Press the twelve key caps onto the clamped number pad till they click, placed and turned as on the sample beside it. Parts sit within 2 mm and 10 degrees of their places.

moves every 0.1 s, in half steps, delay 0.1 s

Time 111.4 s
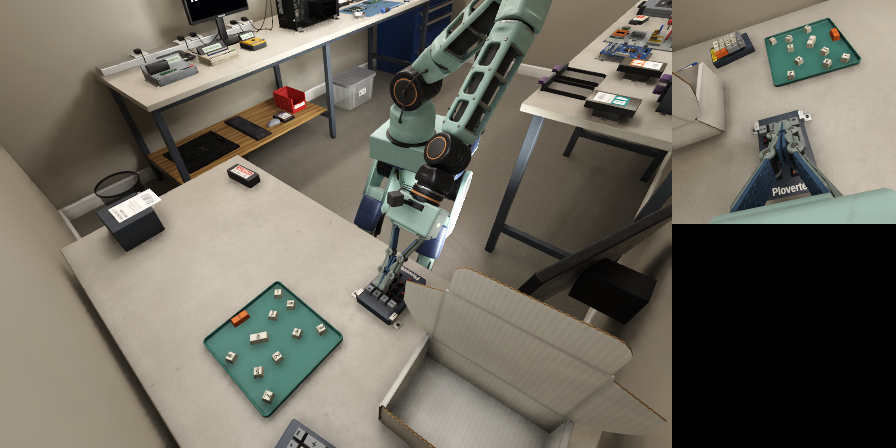C545 R515647357456575451427501568000e585532437

R500496500
R498480499505500498518
R488476492509500493500
R476482485513502488500e387452496
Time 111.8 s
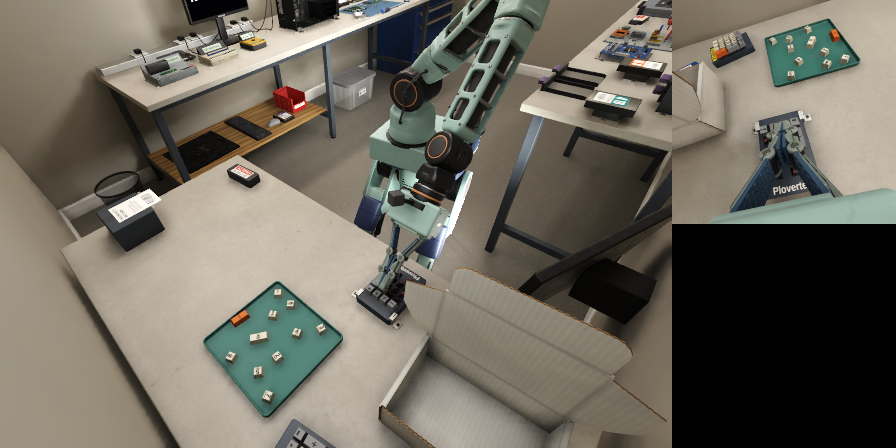C545 R515646357456576452427500568000e582530439

R469486479516502485500e370460494
R469484479516502485500e378472497
R471484479516502485500
R464488477514502484500
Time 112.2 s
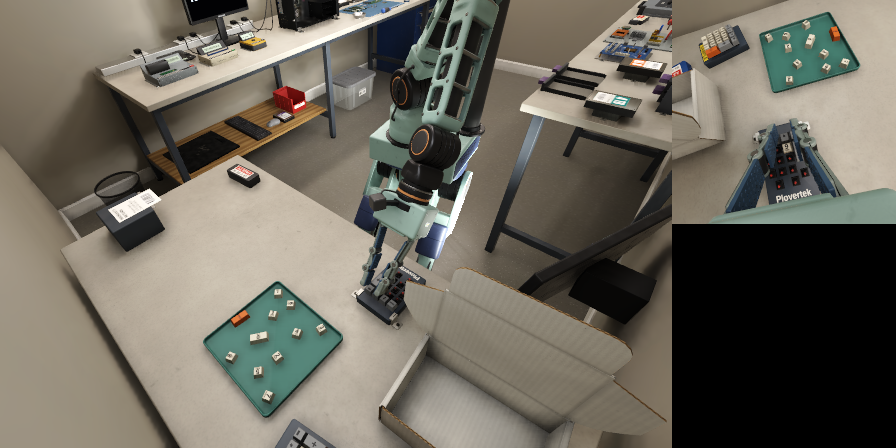C545 R509643353463585462428500569024e558522438

R459494473515502482500e408508478
R456498469517502483500e401518473
R452496468517502483500e403526474
R444498465514502486500e406536471
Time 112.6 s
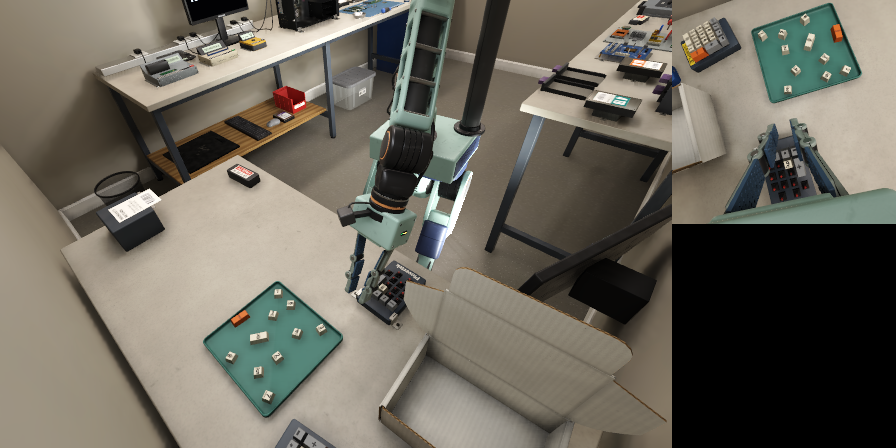C545 R501640347474593474429500570024e538523433

R426502452508504488500e402550465
R408508442501506496500e404558466
R403514440488506511500e430548477
R406518441476506525500e468530482
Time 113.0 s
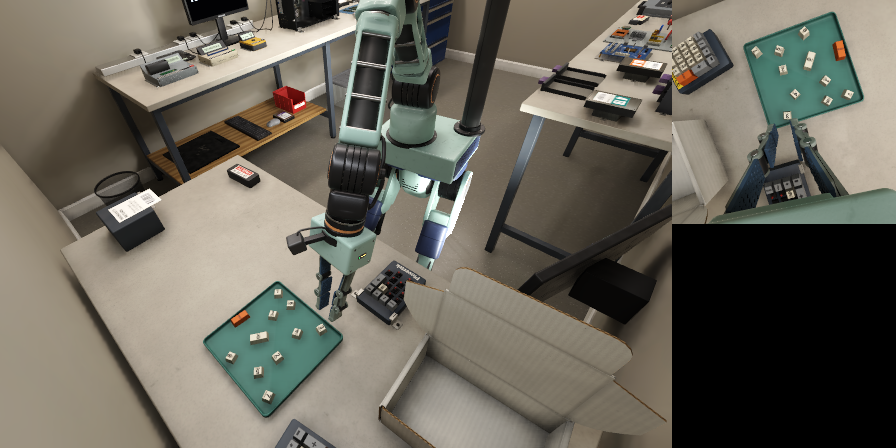C545 R485641337481596482431500572024e517534426

R416524445465506539500
R433528451461504544500
R457528466466500537500e595514449
R476522479474500527500e598522450
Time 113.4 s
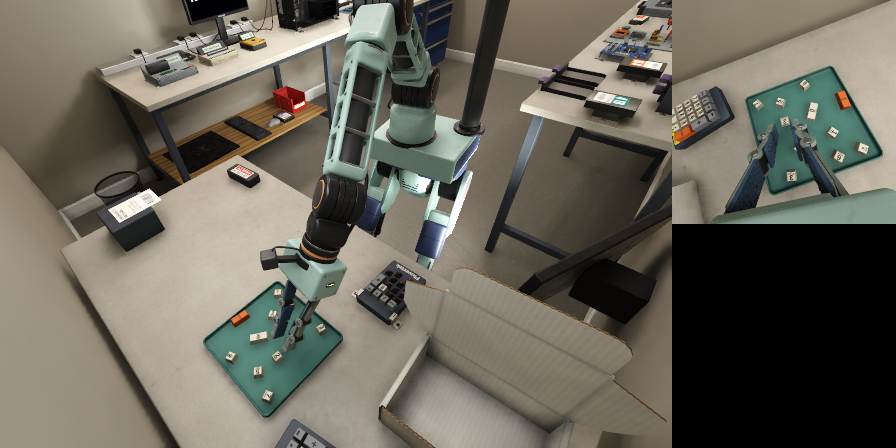C545 R466646325457583464435499576024e518539420

R493510491486500514500
hold
hold
hold
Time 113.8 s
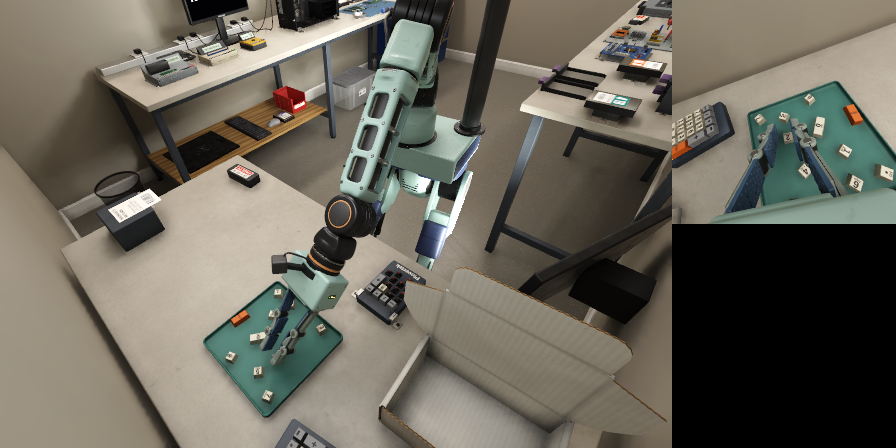C545 R463649322448572455435500576024e531542413

hold
R500500500
hold
R499500502
hold
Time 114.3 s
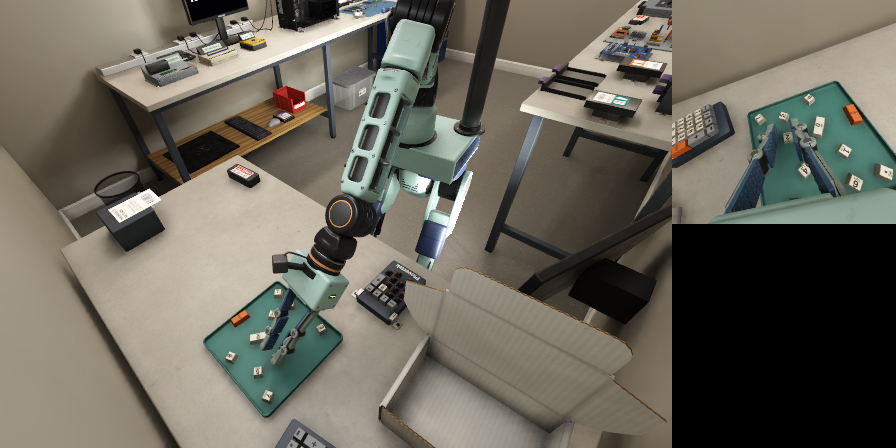C545 R463649322447572455435500576024e531542413

hold
R501512498498500499495
R501522498
R500520500500498500500
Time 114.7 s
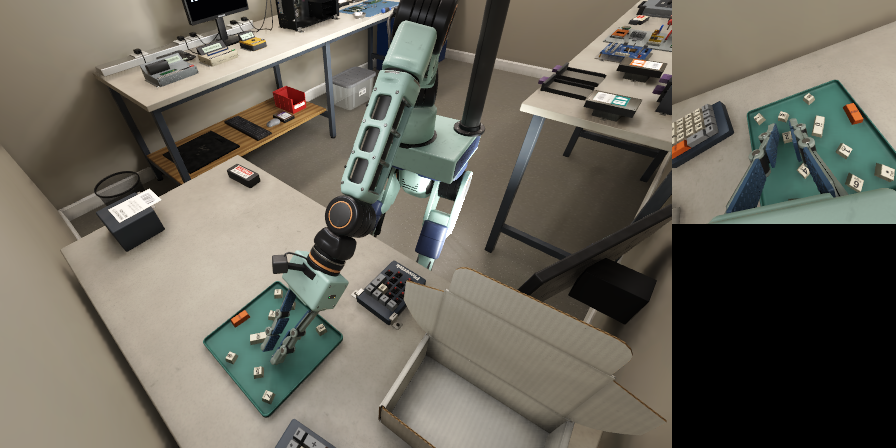C545 R463651322448572454435501576019e532542412

R500508500
hold
hold
R501502498500500500488
hold
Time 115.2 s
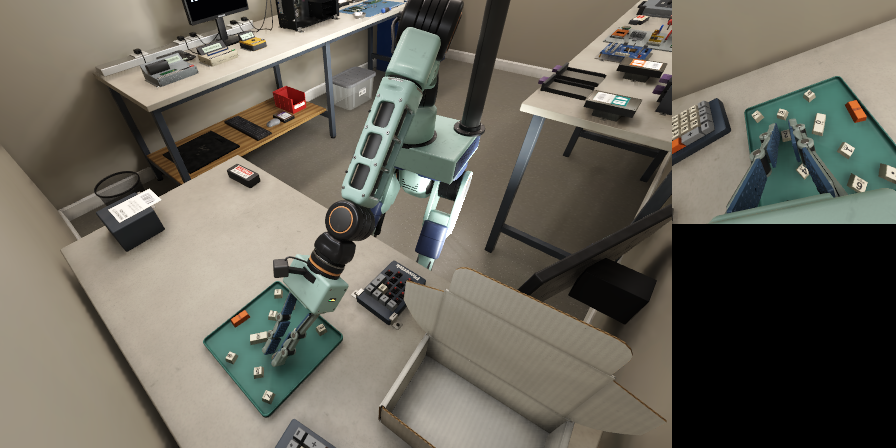C545 R463652322448572454434500575019e534544411

R500500500
hold
hold
hold
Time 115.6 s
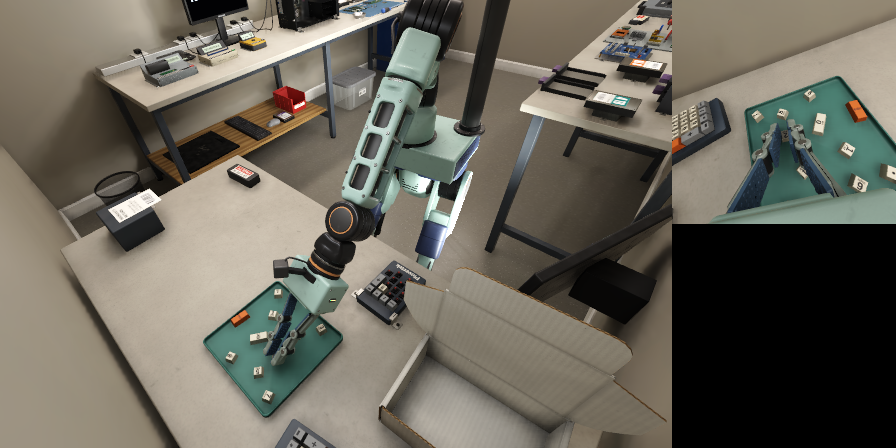C545 R463653322448572454434500575014e534544411

hold
hold
R500482500
R502466501500496500500
R507470505500476500500
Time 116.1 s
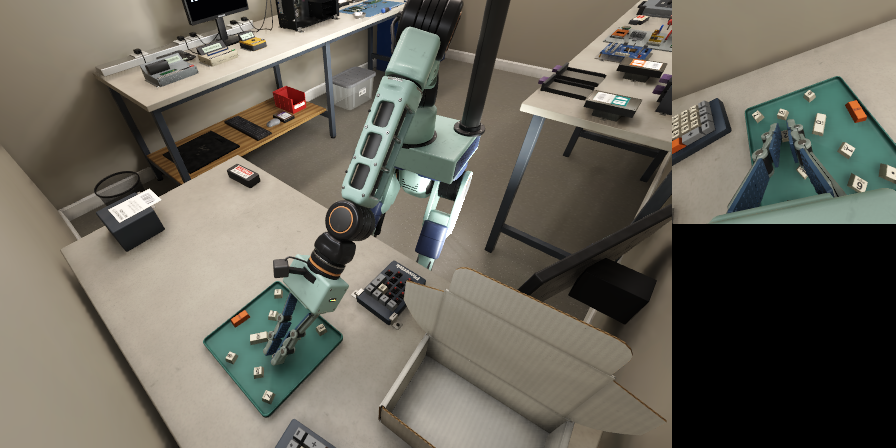C545 R463651322448572454434500575014e533543411

R516488508501452498500
R523498512501432498500
R528498512500422500500
R526498509500418500500
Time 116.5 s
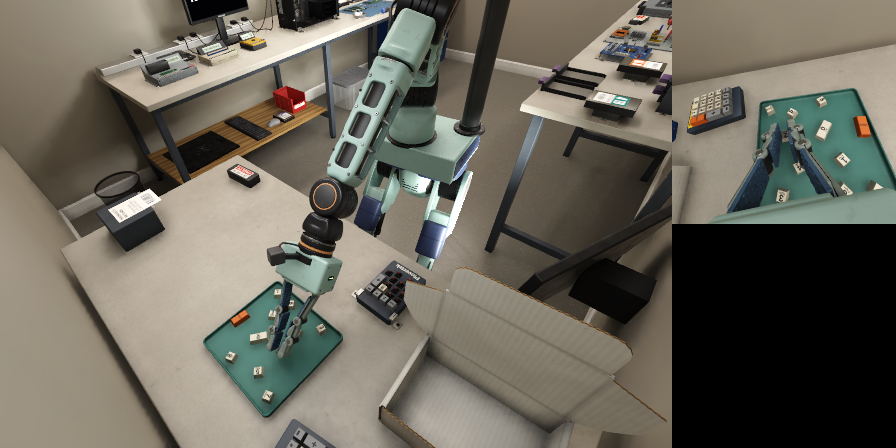C545 R466647324466572440414500550014e534539415

R524500509501416498500e434516500
R527502507501414498500e431532490
R528504506500416500500e429548485
R526506505499420497500e430558482
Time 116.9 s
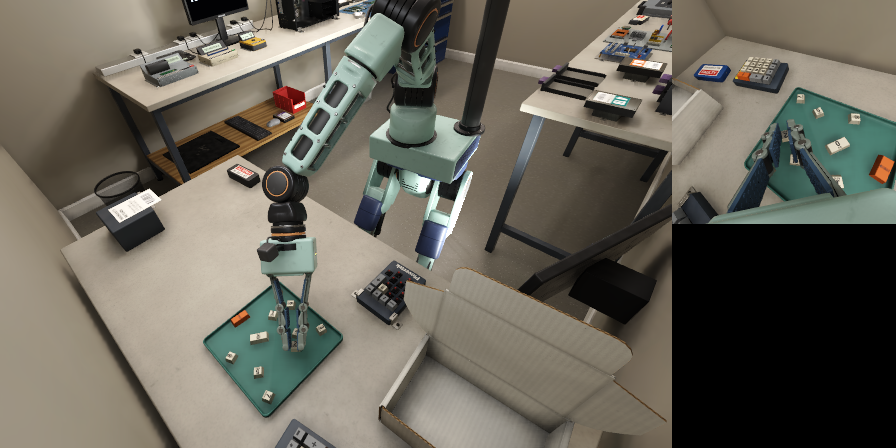C545 R472647325507572431400500490014e522542415

R522508504501426498500
R516508502500444500500
R512510502498462499500
R506514500498482499500
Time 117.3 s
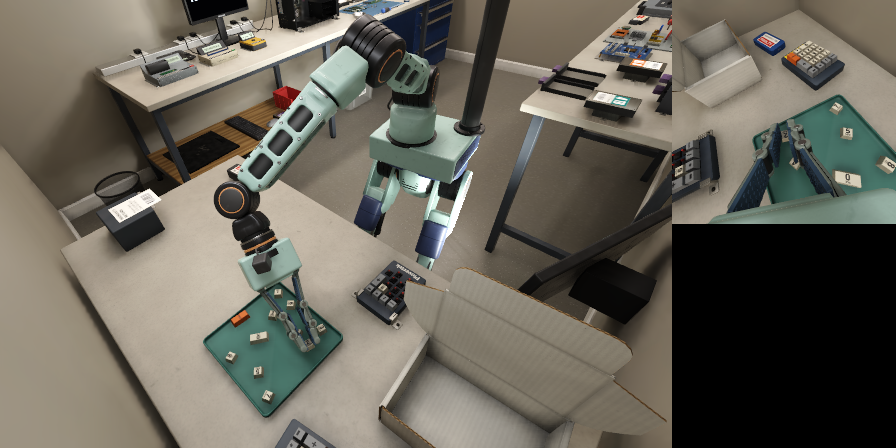C545 R477648326541573445419500441014e509555411

R503522499
R501518498500500500500
R498512499
hold
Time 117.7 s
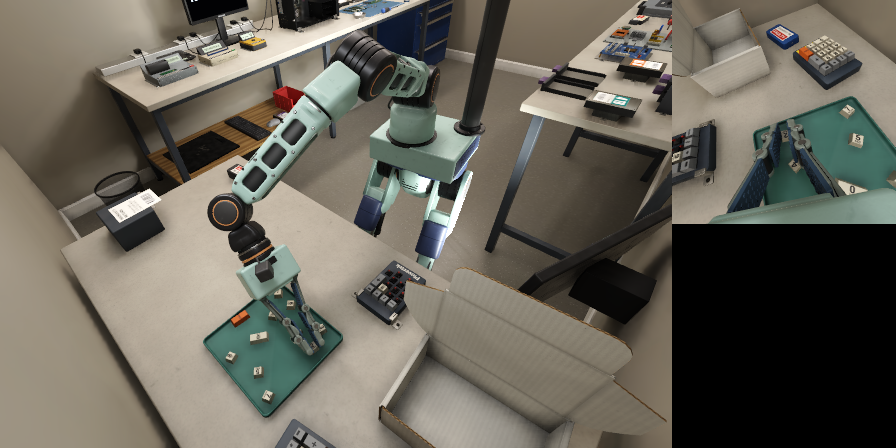C545 R478652326546572448425500434014e507559410

R500502500
hold
hold
R500500500500500500511
hold
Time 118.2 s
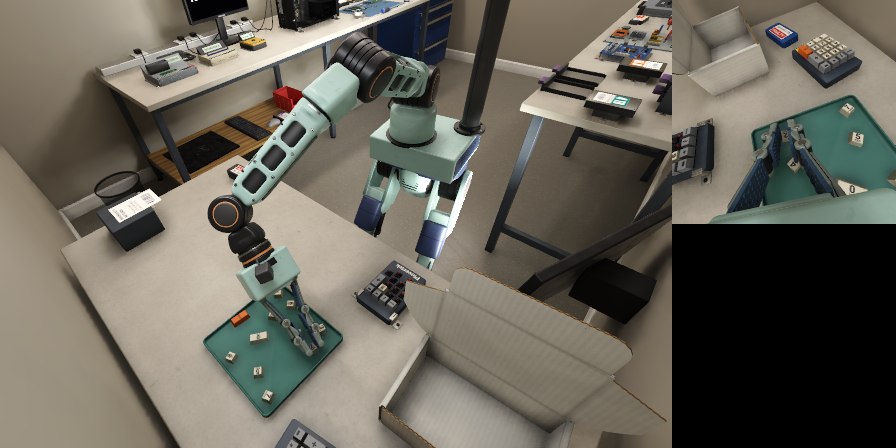C545 R477653326546572448425500434014e506560410

hold
hold
R500492500
R500476500
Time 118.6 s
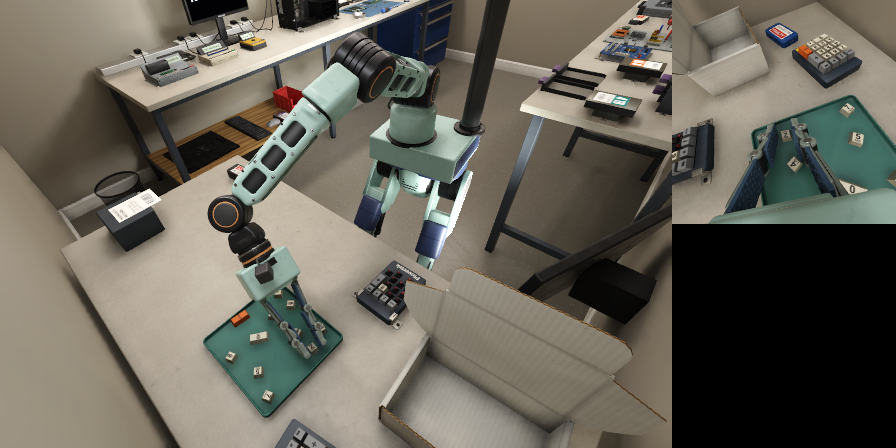C545 R477653326546572448425500434025e506560410

R502474501500512500500
R502486501500536500500
R504494501502560501500e565430519
R505498504504574501500
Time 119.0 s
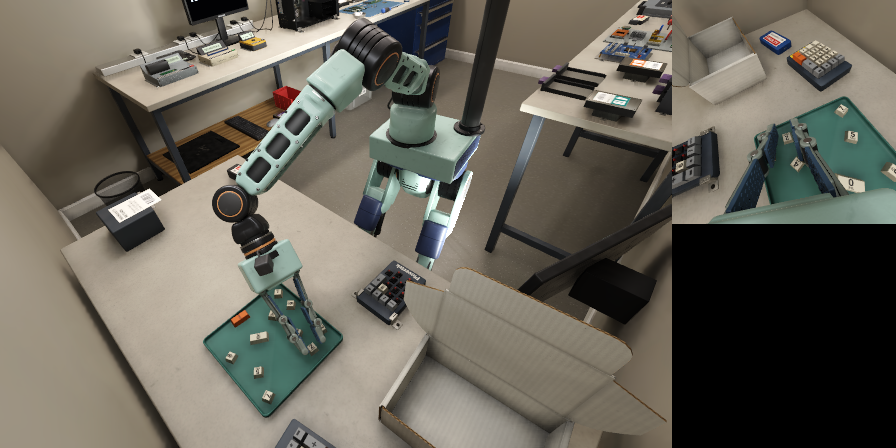C545 R477649326539572443417500444025e510553412

R505500504504582501500
R504500501504582501500e586446520
R504502501504582501500
R503502499504584501500
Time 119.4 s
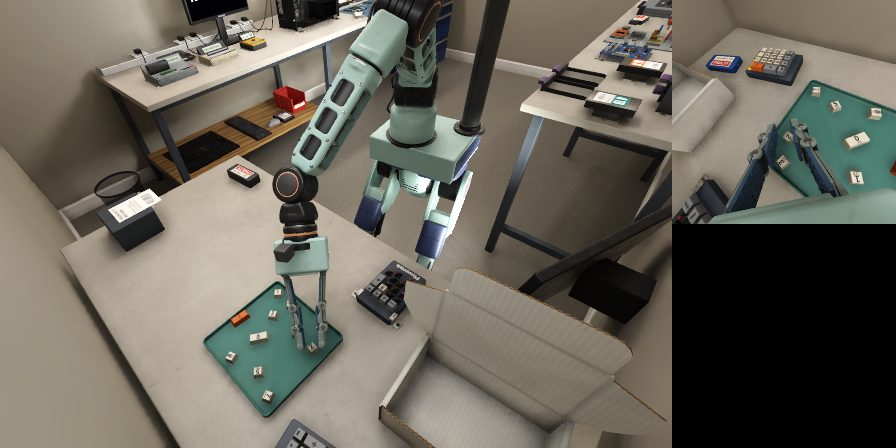C545 R478648327500573432400501500025e528539417

R503504499504580499500
R502502494504576499500
R499500491502564501500
R498498495502548501500
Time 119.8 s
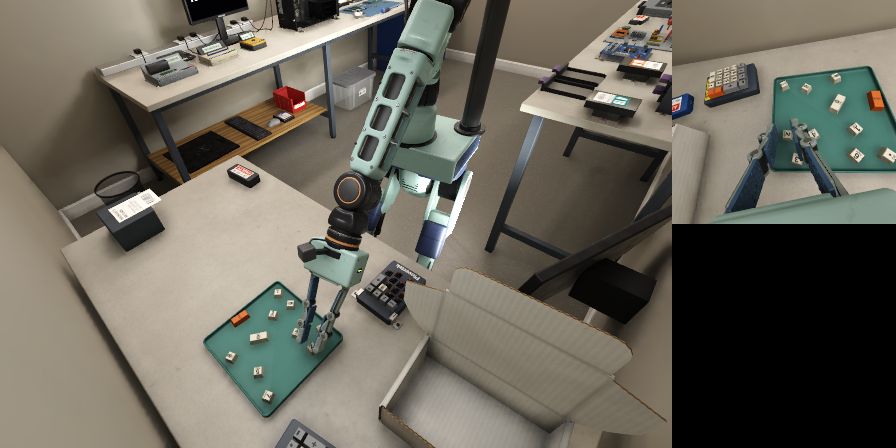C545 R479649327463576446418501558025e539535418

R501502498502528501500
hold
hold
hold
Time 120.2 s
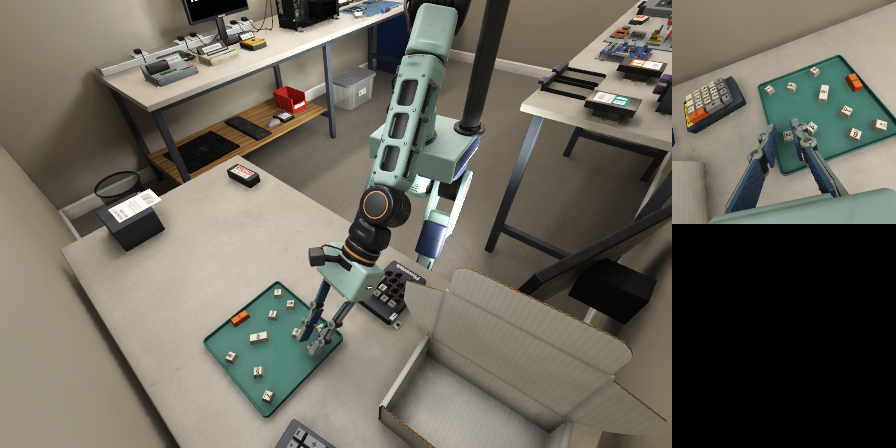C545 R479649327451576458435500576025e539537416

hold
hold
R500510500500502500500
R498520499
R499518497
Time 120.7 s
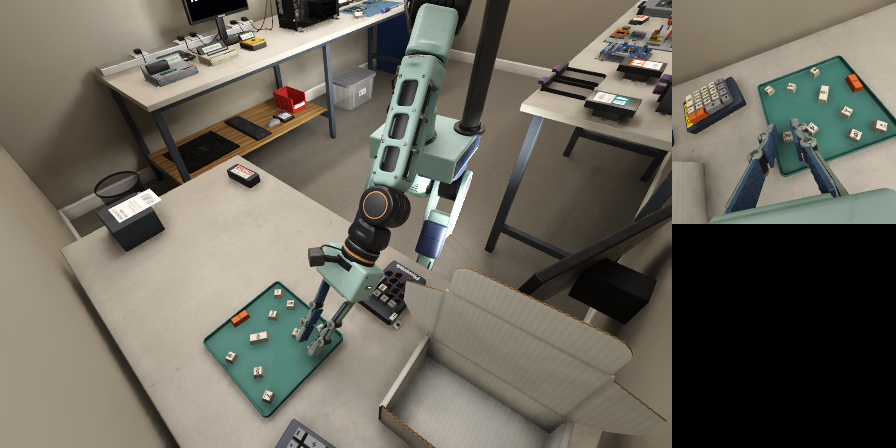C545 R479650327451576458435500576025e539538416

R500510500
hold
hold
hold
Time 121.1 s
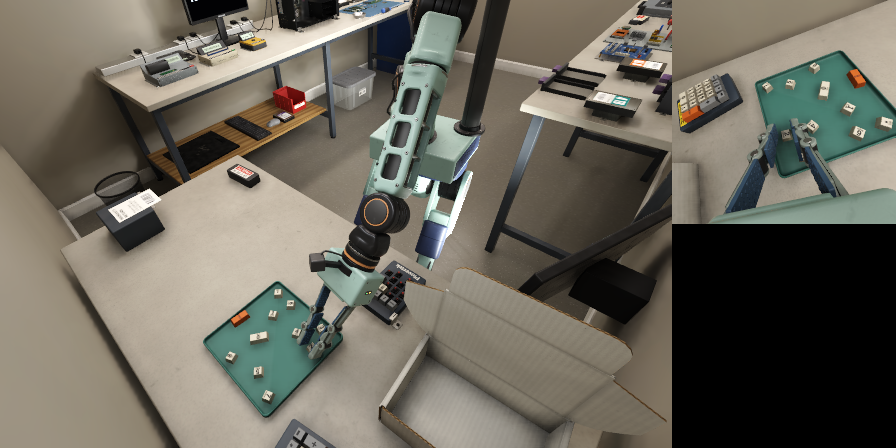C545 R479653326450576458435500576025e540539414

R500500500500500500483
hold
hold
hold
hold
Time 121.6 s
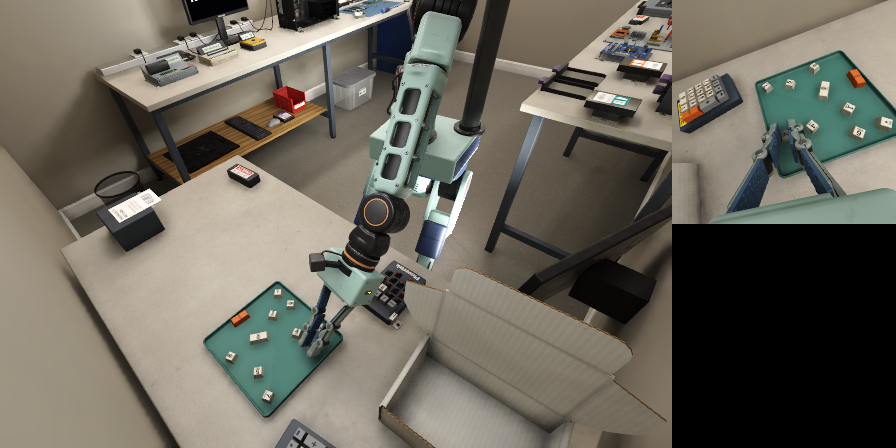C545 R479653326450576458435500576014e540539414

hold
hold
hold
R502482501
R508464507500496500500
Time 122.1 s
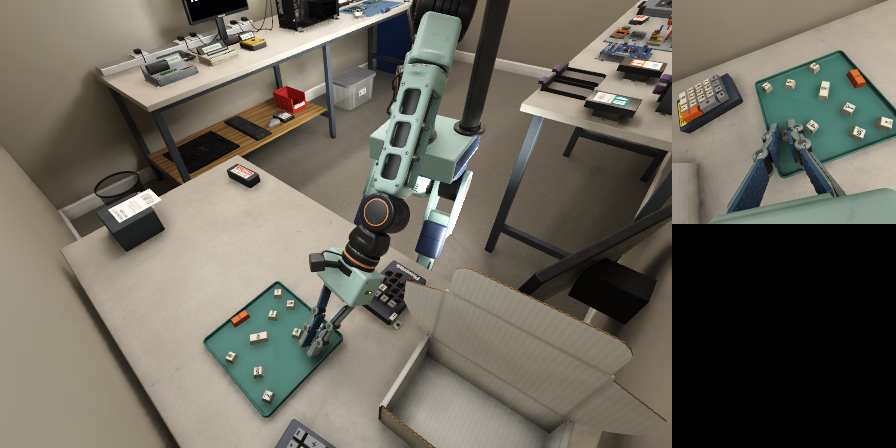C545 R479652326450576458435500576014e540539414

R527460525500474500500
R545466539500452500500
R552478544500446500500e568468537
R553488542503446499500e559482525
